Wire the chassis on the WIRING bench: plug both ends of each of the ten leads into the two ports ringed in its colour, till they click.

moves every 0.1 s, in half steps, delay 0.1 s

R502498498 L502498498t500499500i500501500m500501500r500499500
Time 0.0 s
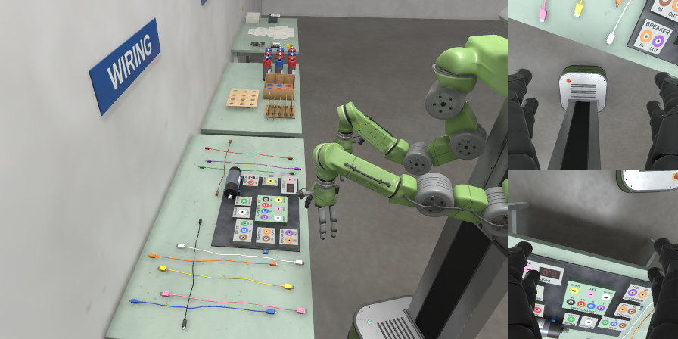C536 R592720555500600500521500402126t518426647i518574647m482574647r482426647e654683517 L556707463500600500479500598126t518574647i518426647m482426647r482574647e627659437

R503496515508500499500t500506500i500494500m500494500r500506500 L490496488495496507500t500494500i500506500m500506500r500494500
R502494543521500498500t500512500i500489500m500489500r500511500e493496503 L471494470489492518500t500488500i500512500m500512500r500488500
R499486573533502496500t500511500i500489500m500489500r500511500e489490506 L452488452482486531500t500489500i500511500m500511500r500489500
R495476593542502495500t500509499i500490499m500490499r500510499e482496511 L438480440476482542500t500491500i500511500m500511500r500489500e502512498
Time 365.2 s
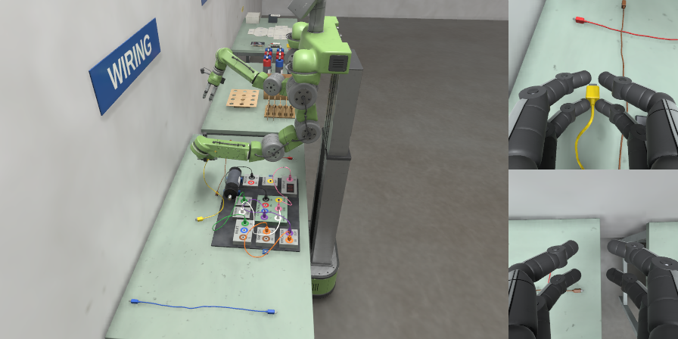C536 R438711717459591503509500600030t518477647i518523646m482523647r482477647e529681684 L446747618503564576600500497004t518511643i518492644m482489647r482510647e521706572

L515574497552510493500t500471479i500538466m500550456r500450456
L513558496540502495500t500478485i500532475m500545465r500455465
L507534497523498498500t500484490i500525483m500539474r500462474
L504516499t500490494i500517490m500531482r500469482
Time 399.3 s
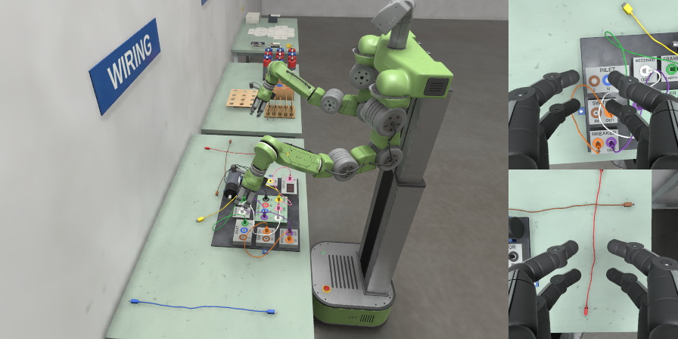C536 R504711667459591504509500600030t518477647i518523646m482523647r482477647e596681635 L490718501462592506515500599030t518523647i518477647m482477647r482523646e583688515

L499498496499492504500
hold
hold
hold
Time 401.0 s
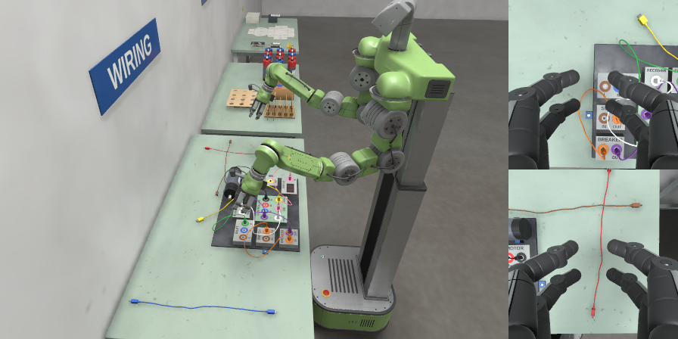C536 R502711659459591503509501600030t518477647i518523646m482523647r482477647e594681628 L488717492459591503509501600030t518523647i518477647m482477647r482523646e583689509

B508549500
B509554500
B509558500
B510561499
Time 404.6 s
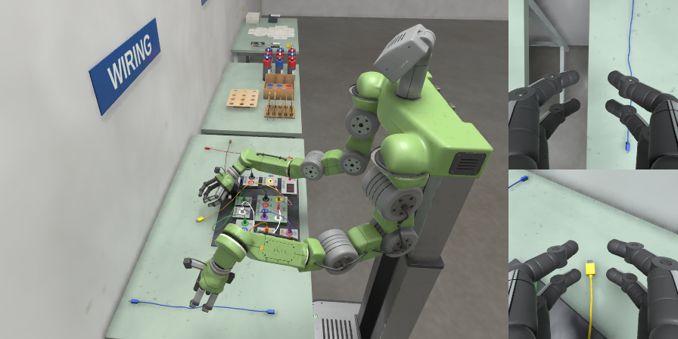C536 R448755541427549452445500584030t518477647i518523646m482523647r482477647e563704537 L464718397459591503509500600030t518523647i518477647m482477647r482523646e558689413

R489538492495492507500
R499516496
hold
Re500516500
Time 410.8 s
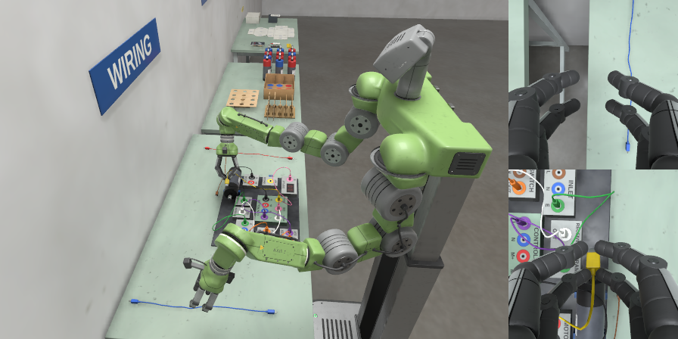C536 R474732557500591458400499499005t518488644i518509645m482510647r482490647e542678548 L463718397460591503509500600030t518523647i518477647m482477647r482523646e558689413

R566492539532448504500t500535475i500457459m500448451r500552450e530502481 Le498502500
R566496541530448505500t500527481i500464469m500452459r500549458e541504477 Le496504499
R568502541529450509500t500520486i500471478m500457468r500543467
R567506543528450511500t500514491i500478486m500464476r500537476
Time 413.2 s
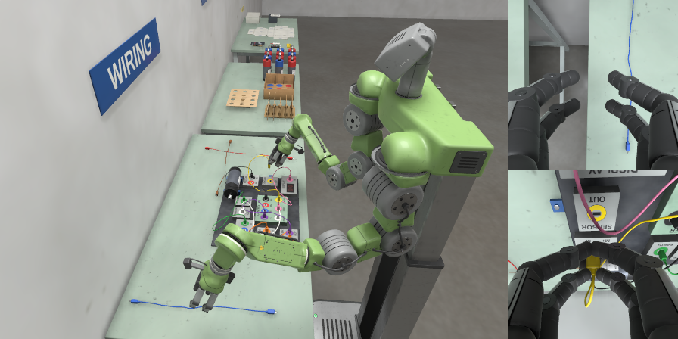C536 R526744598454588504491500400000t518494641i518503642m482510647r482490647e590714532 L464718397460591503509500600030t518523647i518477647m482477647r482523646e558690413

Rt500520487i500470477m500457468r500543467
Rt500514491i500477485m500464476r500537476
R515502495502498500500t500508496i500486492m500472484r500529484
R538508491t500501499i500495498m500481491r500520491
R554512485502500500500t500495502i500505502m500491496r500510496
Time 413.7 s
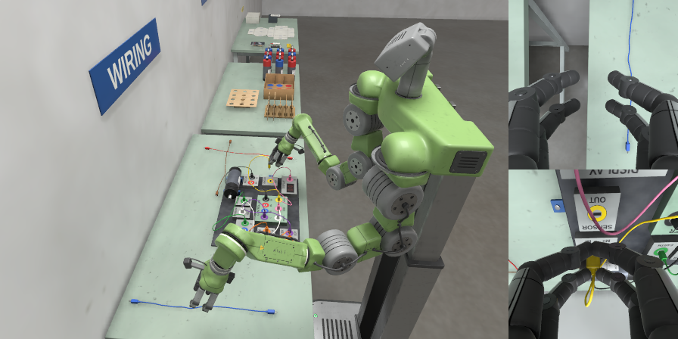C536 R527744598454588504491500400000t518494641i518504642m482510647r482490647e590714531 L463718397460591503509500600030t518523647i518477647m482477647r482523646e558690413

R558512484504500501500t500494502i500507503m500493497r500507497
R532524490t500505498i500493497m500481491r500519490
R494542497t500522487i500470479m500461474r500539473
R469550502t500534475i500456458m500449452r500552451
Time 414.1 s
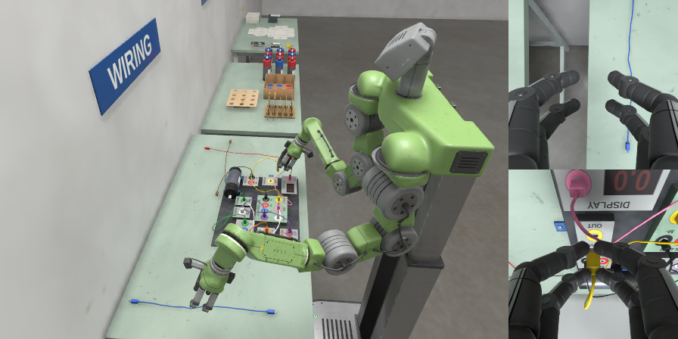C536 R536748595453588506492502400001t518490643i518507644m482510647r482490648e595716524 L464717397459591503509500600030t518523647i518477647m482477647r482523646e558690413

R467548504t500532476i500458460m500448450r500552449
R473538503t500531477i500458461
R480526500t500531478i500457461
R488520498t500531478i500456461
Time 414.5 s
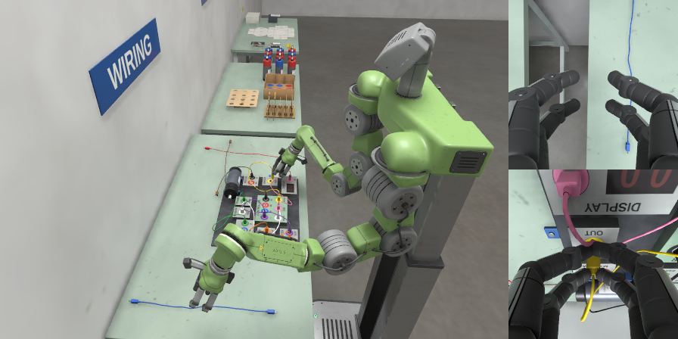C536 R530758596454588506492502400000t518496641i518504642m482510647r482490647e594718525 L463718397460591503509500600030t518523647i518477647m482477647r482523646e558690413

R496518499t500531478
R500518500t500531478i500455459
R502516498i500454458
R505514497t500531477
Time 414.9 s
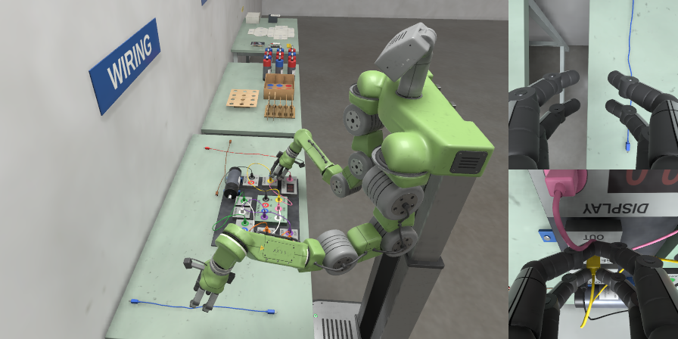C536 R528762596453588506492502400000t518497642i518505643m482510647r482490647e594719526 L464718397459591503509500600030t518523647i518477647m482477647r482523646e558690413

Rr500552450
R502512498t500532476i500453457
hold
hold
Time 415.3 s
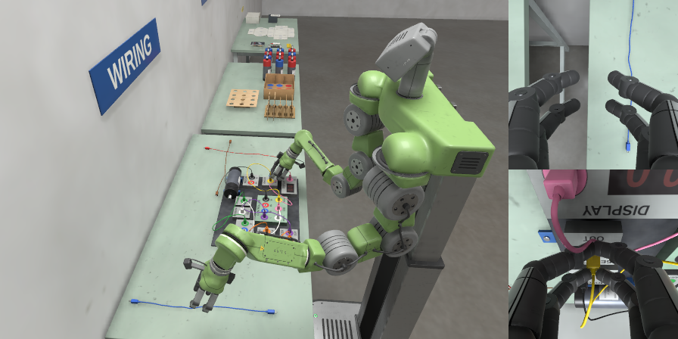C536 R528762596452588507492503400000t518497642i518505644m482510647r482490647e594719525 L464718397460591504509500600030t518523647i518477647m482477647r482523646e558690413

R502516498
R502522498
R503528496
R505532497
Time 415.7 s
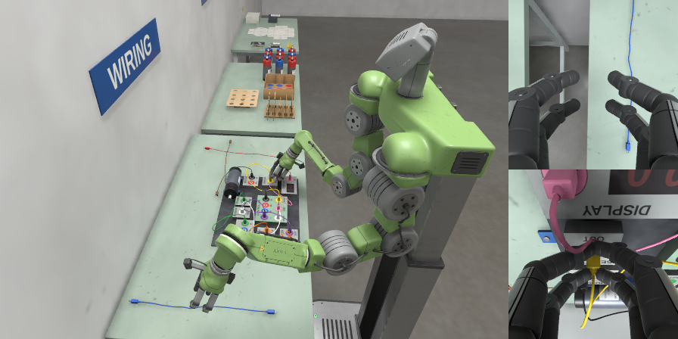C536 R527763596452587507492503400000t518497642i518506644m482510647r482490647e594719525 L464718397459591504509500600030t518523647i518477647m482477647r482523646e558690413

hold
hold
R500516498
R500508500
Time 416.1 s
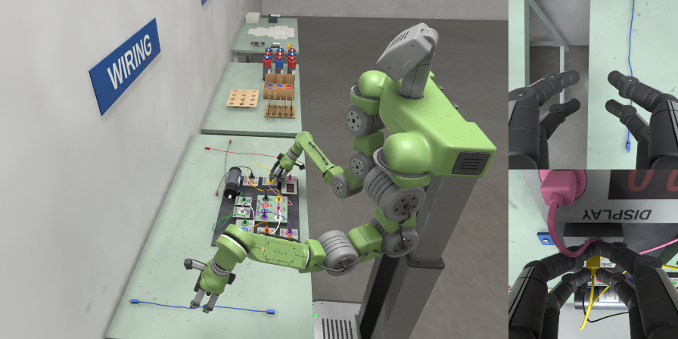C536 R528764596451587507492503400000t518497642i518506644m482510647r482490647e594719525 L464718397459591504509500600030t518523647i518477647m482477647r482523646e558690413

R500506500
hold
hold
R500512498
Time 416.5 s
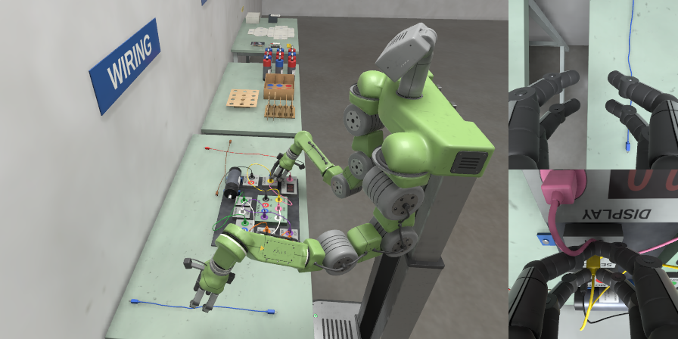C536 R528763596453588506492503400000t518497642i518506644m482510647r482490647e594719525 L464718397460591503509500600030t518523647i518477647m482477647r482523646e558690413

R501516496
R503520496
R503524496
R503530494
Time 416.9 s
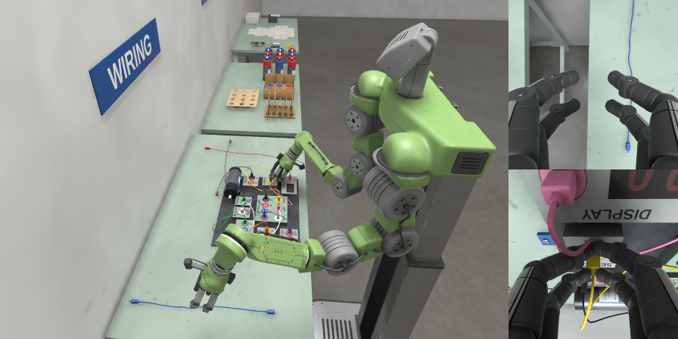C536 R528764596452587507492503400000t518497642i518506644m482510647r482490647e594719525 L464717397459591504509500600030t518523647i518477647m482477647r482523646e558690413

R503532494
R503534494
R501532496
R500520498m500448451
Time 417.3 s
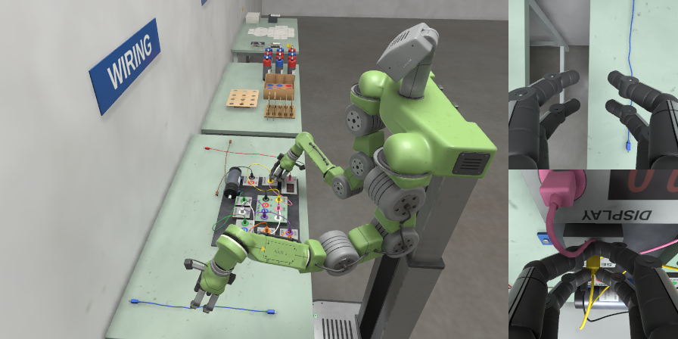C536 R528764596451587508491504400000t518497642i518506644m482510647r482489647e594719524 L464718397459591504509500600030t518523647i518477647m482477647r482523646e558690413

R500508498
R500506500
hold
R500506498
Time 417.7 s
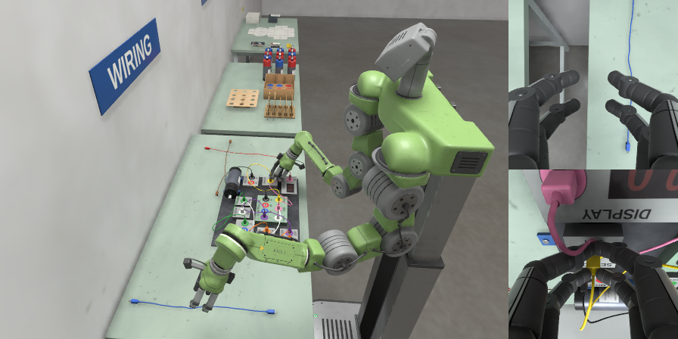C536 R528764596452588506492503400000t518497642i518506644m482510647r482490647e594719525 L464718397460591503509500600030t518523647i518477647m482477647r482523646e558690413

hold
Rt500531476i500453457m500448451
R502502500500498500500t500523485i500462471m500457466r500544465
R502500500t500505498i500486493m500481489r500520488
R502498500t500491504i500506502m500502499r500499499
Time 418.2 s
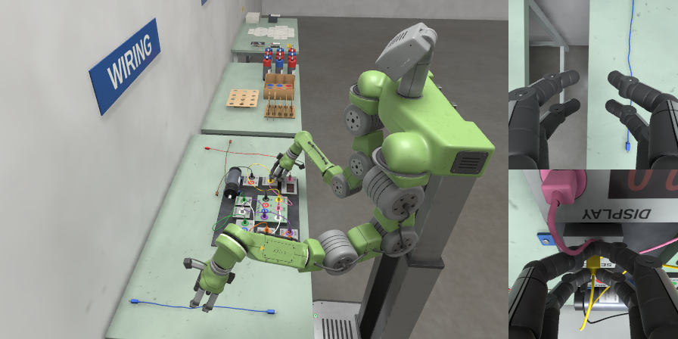C536 R528763596453588506492503400000t518497642i518506644m482510647r482490647e594719525 L464718397460591503509500600030t518523647i518477647m482477647r482523646e558690413

Rt500490503i500509502m500505499r500496499
R502494500m500505500r500495499
R502490498
R502480498r500498501
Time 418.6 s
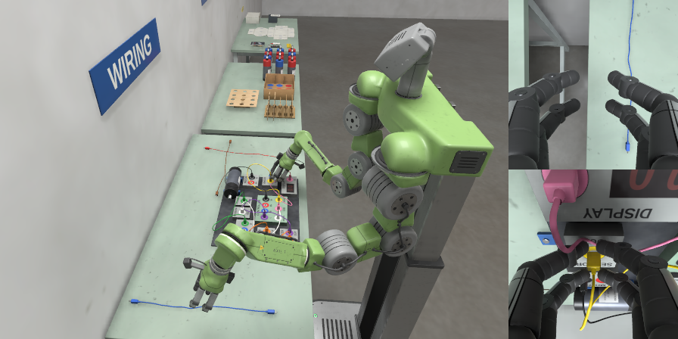C536 R528763596453588506492503400009t518487646i518512646m482513646r482487646e594719525 L463718397460591503509500600030t518523647i518477647m482477647r482523646e558690413

R502470498m500500501
R502454500r500501500
R502442500t500496501i500504501m500503500r500497500
R502434500t500491501i500509501m500508500r500492500
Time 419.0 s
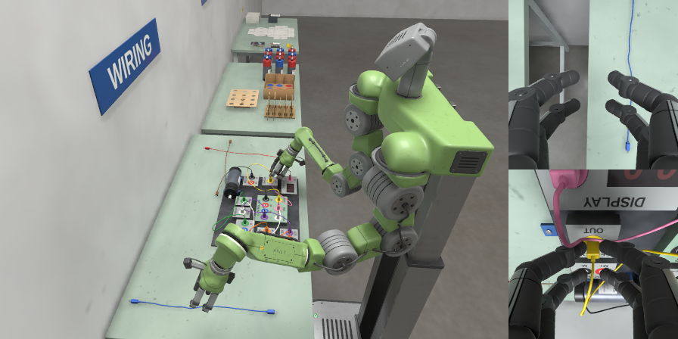C536 R528757596453588506492503400012t518486646i518514646m482515647r482485647e593718526 L464718397460591503509500600030t518523647i518477647m482477647r482523646e558690413

R502436500t500492500i500508500r500492500
R502458500
hold
hold
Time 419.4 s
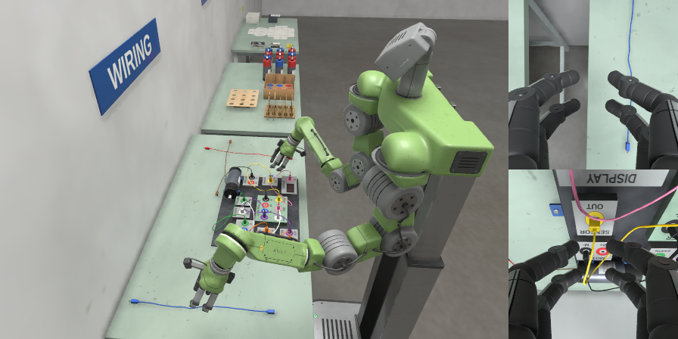C536 R528745596453588506492503400029t518478647i518522647m482522647r482478647e592715528 L464718397460591503509500600030t518523647i518477647m482477647r482523646e558690413

R500500500500500502500
hold
hold
B500499500
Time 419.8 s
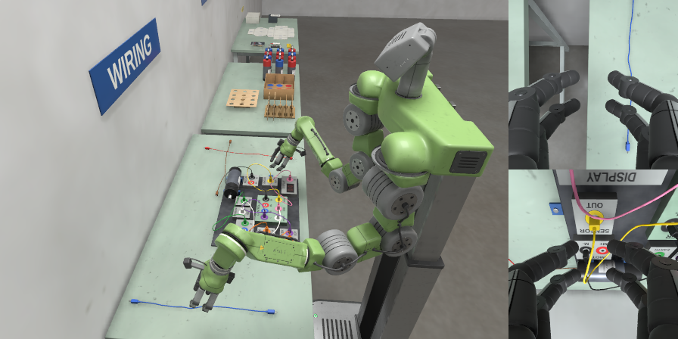C536 R528745596452588506492503400030t518477646i518523646m482523647r482477647e592715528 L464718397460591503509500600030t518523647i518477647m482477647r482523646e558690413

B502495500
B506486500
B511476500
B515466500
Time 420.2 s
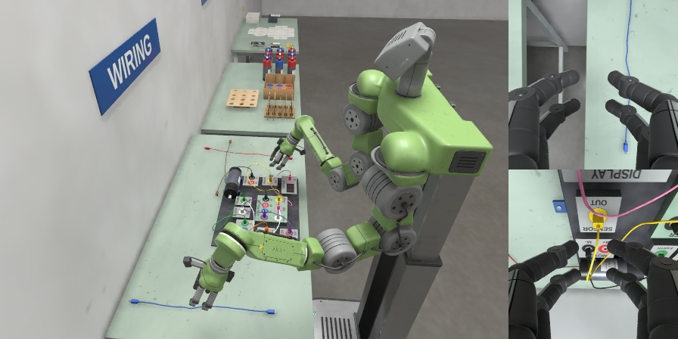C536 R527744599452587507492503400030t518477646i518523646m482523647r482477647e591715531 L463718400459591504509500600030t518523647i518477647m482477647r482523646e557690415

B519457499
B522450499
B525445500
B526441500
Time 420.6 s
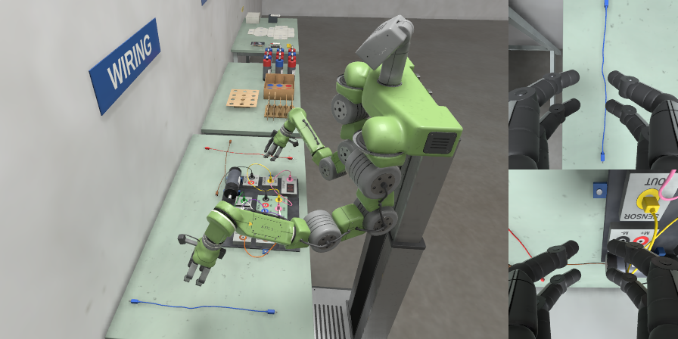C536 R521745617452588506492503400030t518477646i518523646m482523647r482477647e585715549 L457718418460591504509500600030t518523647i518477647m482477647r482523646e551690434

R503498496 B527439500
B527439499
B527440499
B526442499
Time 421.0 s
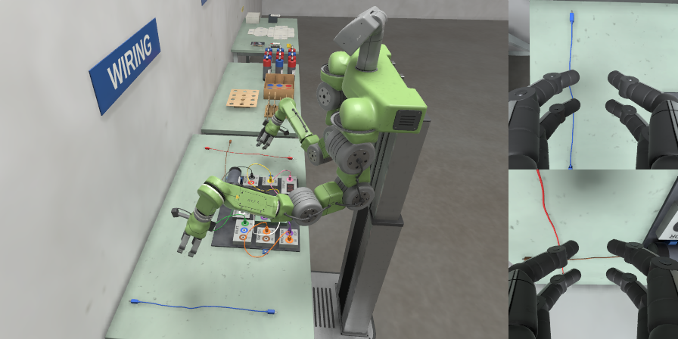C536 R511745647452588506492503400030t518477646i518523646m482523647r482477647e576715575 L446718448460591504509500600030t518523647i518477647m482477647r482523646e542690460

B524446500
B521453500
B518461500
B514469500
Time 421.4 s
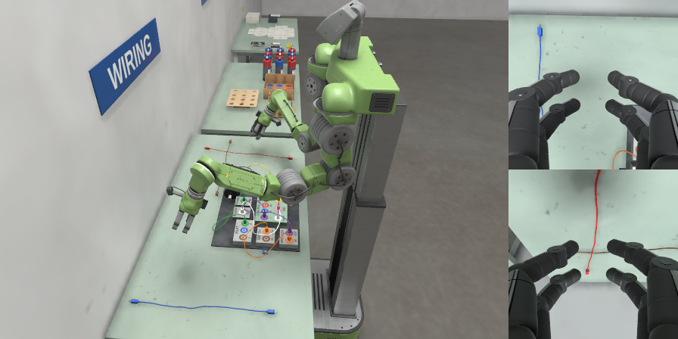C536 R503745671452588506492502400030t518477646i518523646m482523647r482477647e568715599 L438717472460591503510501600030t518523647i518477647m482477647r482523646e534690484

B510478500
B505489500
hold
hold
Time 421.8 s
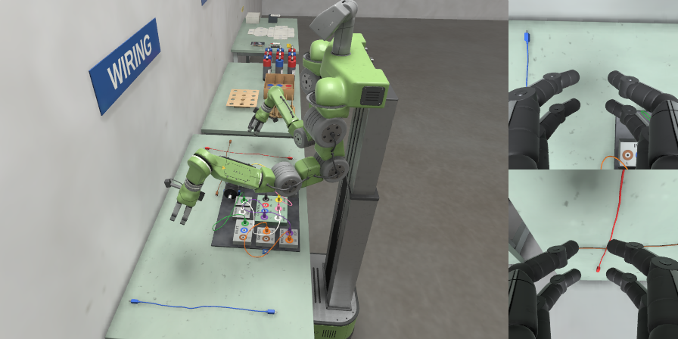C536 R500745679452588506492502400030t518477646i518523646m482523647r482477647e565715609 L435717480460591503509501600030t518523647i518477647m482477647r482523646e530690495

R498486500498490489500 B500500500
R488480510494480477500
R480478521496470465500
R476480522501464460500
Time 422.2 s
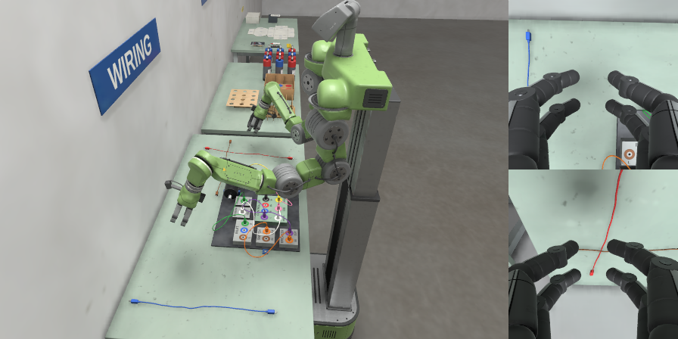C536 R499742678462593500502501400030t518477646i518523646m482523647r482477647e561713615 L436718479459591504510500600030t518523647i518477647m482477647r482523646e530690495

R472480519506460456500
R471482515510460457500
R472486511514462458500
R470492511518462459500
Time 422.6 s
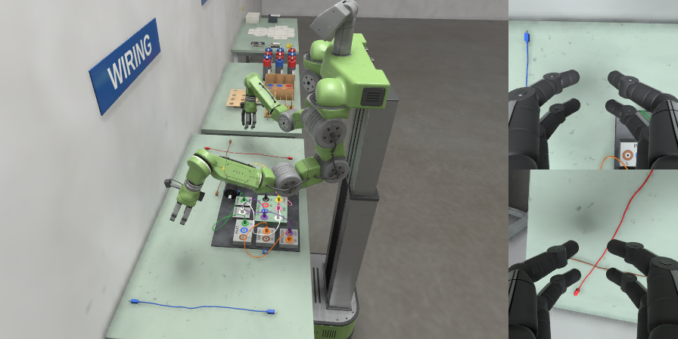C536 R493739683494600498531500405030t518477646i518523646m482523647r482477647e547703628 L435718480460591503510501600030t518523647i518477647m482477647r482523646e530690495

R468496510519460461500
R465502512523460462500
R466508510525462464500
R468510508529462467500
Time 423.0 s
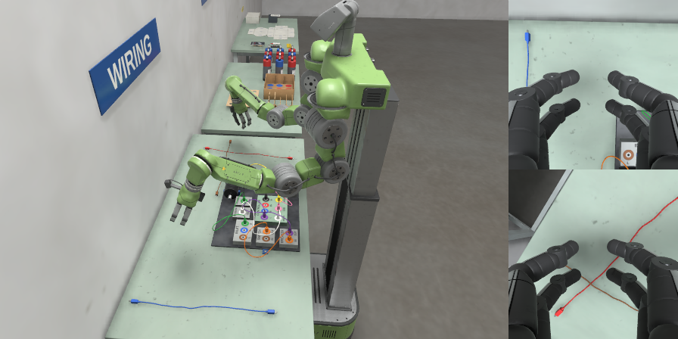C536 R487739686522596515557500418030t518477646i518523646m482523647r482477647e533699631 L435718480460591504510500600030t518523647i518477647m482477647r482523646e530690495

R468512506530462469500
R471516505531464473500
R471520505533464476500
R473524505535462478500
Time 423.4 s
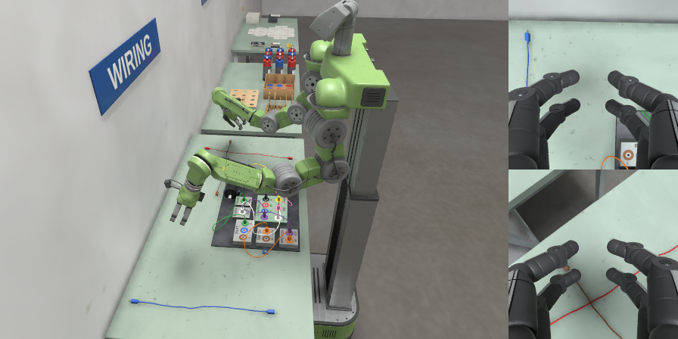C536 R480742689535584542577500436030t518477646i518523646m482523647r482477647e525704626 L435718480460591503510500600030t518523647i518477647m482477647r482523646e530690495

R473530505537460478500
R473538503538460481500
R473544501542460483500
R475550502543460488500
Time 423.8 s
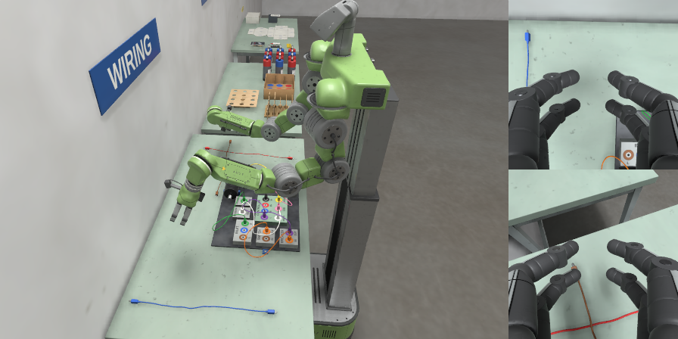C536 R473748691531563571592499460030t518477646i518523646m482523647r482477647e525709619 L435718480460591504510500600030t518523647i518477647m482477647r482523646e530690495

R477558502545458490500
R481562503542462493500
R489552502531470498500
R496534501516482499500
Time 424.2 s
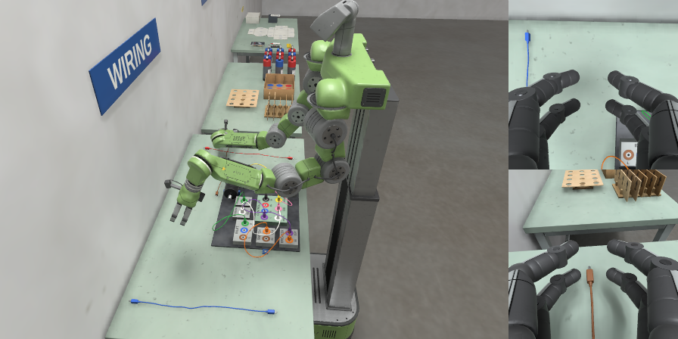C536 R468759692513535593599499486030t518477646i518523646m482523647r482477647e530715613 L435718479460591504510500600030t518523647i518477647m482477647r482523646e530690495

R500518500506490501500
R502506500502496502500
Re491486502
Re489484504
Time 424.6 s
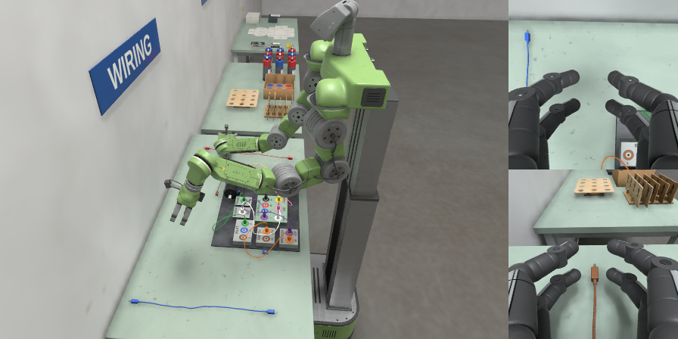C536 R467762692507531595600500492030t518477646i518523646m482523647r482477647e532716612 L435718480460591504510500600030t518523647i518477647m482477647r482523646e530690495

hold
hold
R502518511t500502500i500498500m500496499r500503500
R503538519500502500500t500504500i500495500m500494499r500505500
R503540515t500504500m500494500r500505500
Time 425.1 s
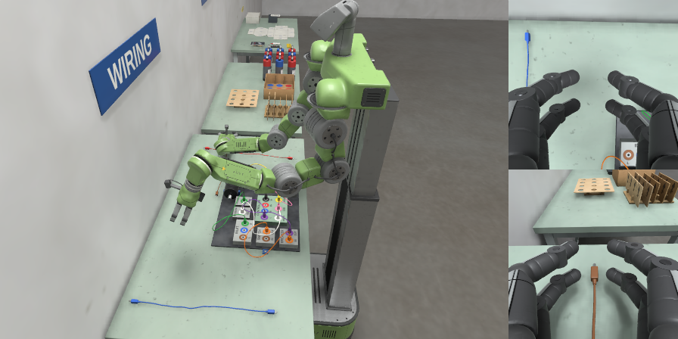C536 R467764693507531595600500492029t518478646i518523646m482522647r482477647e531716612 L435718479460591504510500600030t518523647i518477647m482477647r482523646e530690495

R503532507t500504500i500495500m500496500r500505500
R504522503t500504499i500494498m500495498r500506498
R502512500t500514494i500479491m500480491r500521491
R502506498t500502500i500497499m500496499r500504499
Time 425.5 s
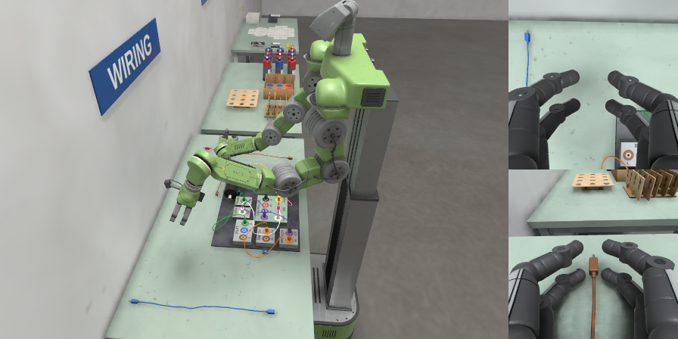C536 R467771695508531595600500492018t518483646i518517646m482516646r482484646e525712615 L435718480460591504510500600030t518523647i518477647m482477647r482523646e530690495

Rt500508497i500488495m500487495r500513495
Rt500494504i500510505m500508504r500492504
Rm500510504r500490504
Rt500494503m500511504r500489504
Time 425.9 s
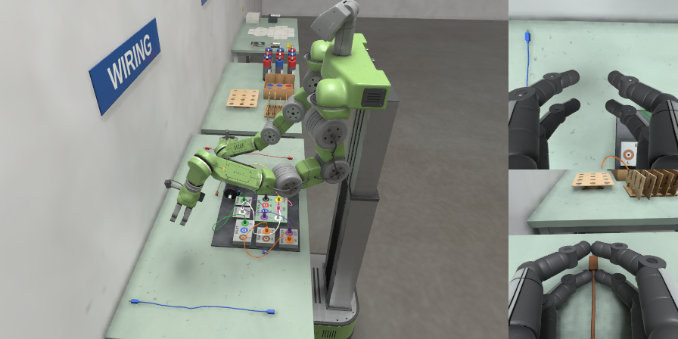C536 R467772695508531595600500492000t518490644i518506642m482509644r482491644e524711615 L435718479460591504510500600030t518523647i518477647m482477647r482523646e530690495

R504502501m500509503r500491503
R504502501t500504500i500498500m500501501r500500501
Rt500506500i500495500m500495500r500505500
R504502501t500506499m500494499r500507499
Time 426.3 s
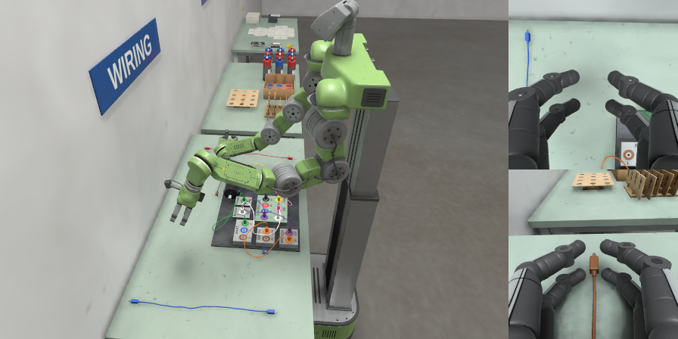C536 R467771695508531595600500492014t518485647i518515647m482517647r482483647e525712615 L435718479460591504510500600030t518523647i518477647m482477647r482523646e530690495

Rt500506500i500495500m500493499r500508499
Rt500505500i500495500m500493499r500507499
Rt500505500i500495500r500506500
Rt500503500i500495500m500494500r500507499
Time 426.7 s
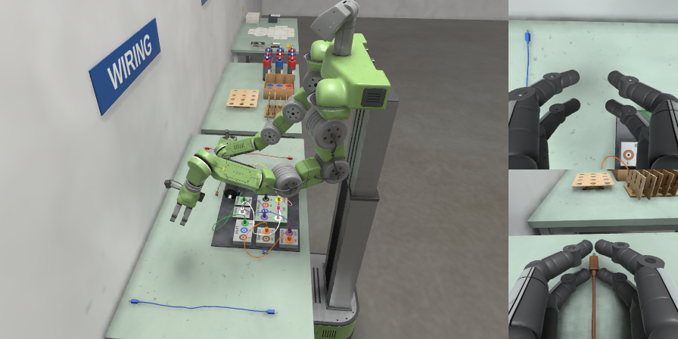C536 R467771695508531595600500492000t518493647i518509647m482511647r482489647e525712615 L435718479460591504510500600030t518523647i518477647m482477647r482523646e530690495

Rt500505498i500494497m500494497r500508497
Rt500506498i500493497m500493497r500508497
Rt500510495i500487494m500487494r500514493
Rt500510495i500486494m500485494r500515493
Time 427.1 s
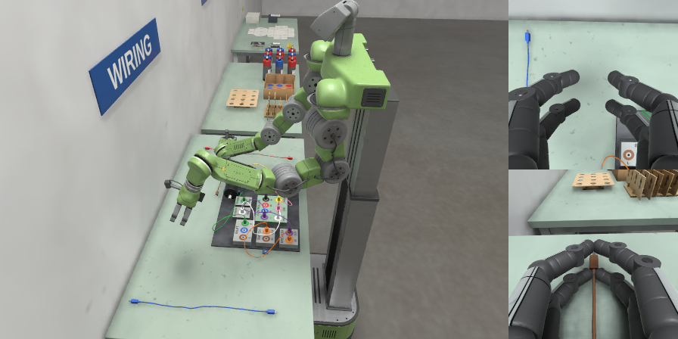C536 R467771695508531595600500492000t518496647i518507647m482509647r482491647e525712615 L435718479460591504510500600030t518523647i518477647m482477647r482523646e530690495

R504500499t500511495i500484493m500484493r500516492
R504494499t500511495i500483492m500483492r500517492
R504484499t500512494i500482491m500482492r500519491
R504468501t500513493i500481490m500481491r500520490
R502456498t500514493i500480489m500480490r500521489
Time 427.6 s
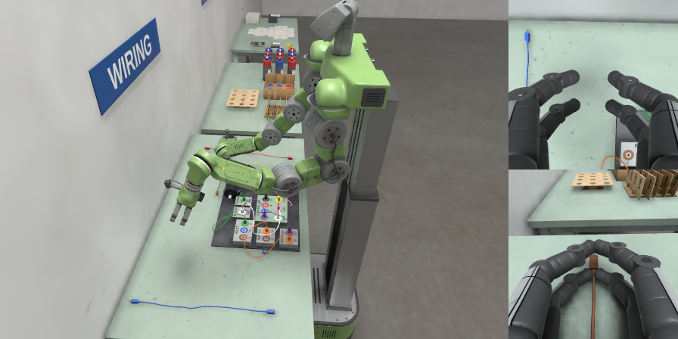C536 R467771695508531595600500492000t518496647i518507647m482508647r482492647e526713615 L435718480460591504510500600030t518523647i518477647m482477647r482523646e530690495

R501454494496500499500t500514492i500478489m500479489r500522488
R500452490490502500500t500515492i500477488m500478488r500524487
R499436484484504501500t500516491i500476487m500477487r500525486
R498414475479506502500t500517491i500475486m500476487r500526486
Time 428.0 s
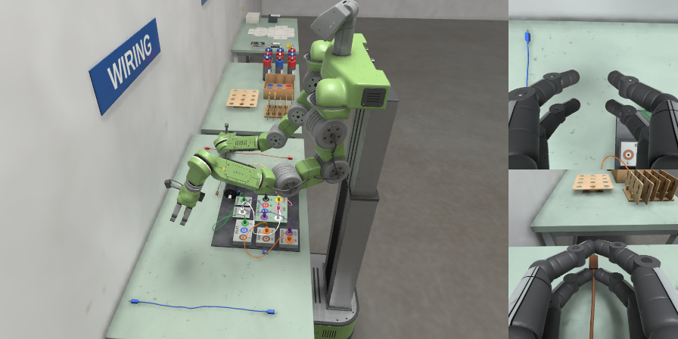C536 R467761694508535593600500491000t518497646i518507647m482508647r482492647e532716613 L435718480460591504510500600030t518523647i518477647m482477647r482523646e530690495

R498394467477508502500t500518490i500474485m500474486r500527485
R497384461477510502500i500473484m500473485r500528484
R496380455481512503500t500519489i500472483m500472484r500529483
R497382451487512502500t500520488i500471482m500471483r500530482
